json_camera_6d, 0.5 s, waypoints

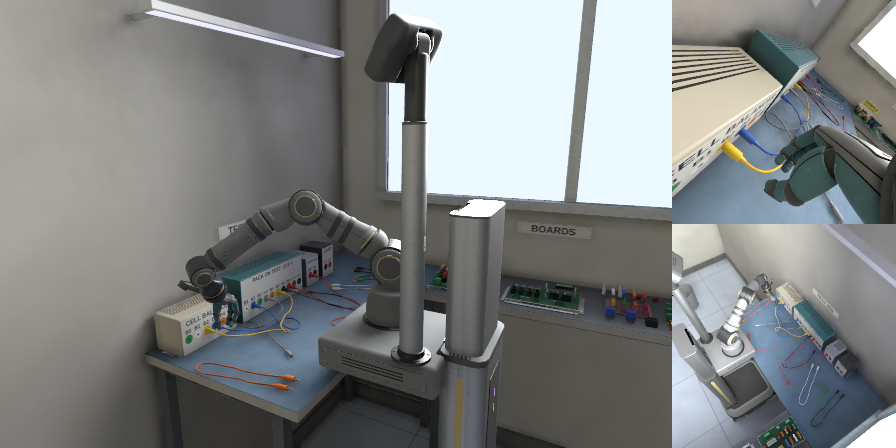R -319 286 1236, -11 97 22, 53 -13 83, 20, tips 13 23 104, 18 56 106, 4 55 105. Base. Camera 625, -2 -98 -22
{"arm": {"position": [-0.319, 0.286, 1.236], "rotation": [-0.838, -0.210, 0.504, 0.535, -0.131, 0.835], "gripper": 0.020, "thumb": [0.013, 0.023, 0.104], "index": [0.018, 0.056, 0.106], "middle": [0.004, 0.055, 0.105]}, "base": [0.000, 0.000, 0.000]}

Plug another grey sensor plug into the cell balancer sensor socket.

{"arm": {"position": [-0.314, 0.285, 1.232], "rotation": [-0.850, -0.201, 0.486, 0.515, -0.132, 0.847], "gripper": 0.021, "thumb": [0.013, 0.023, 0.104], "index": [0.018, 0.056, 0.105], "middle": [0.004, 0.055, 0.105]}, "base": [0.000, 0.000, 0.000]}
